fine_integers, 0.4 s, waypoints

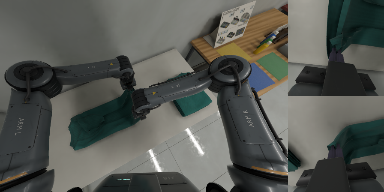R 335 20 160, 3 7 -100, -36 93 5, 5. L 532 96 159, 11 5 -99, -36 93 0, 4. Base. Camera 216 -2 806, 36 -1 -93, -3 -100 0
33451,2013,15971,-5705,30472,970,465,53182,9598,15935,-5554,29710,364,445,0,0,0

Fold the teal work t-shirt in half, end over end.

32062,5668,18387,-5755,30058,1788,0,51849,13266,18421,-5520,29287,643,0,9,21,3
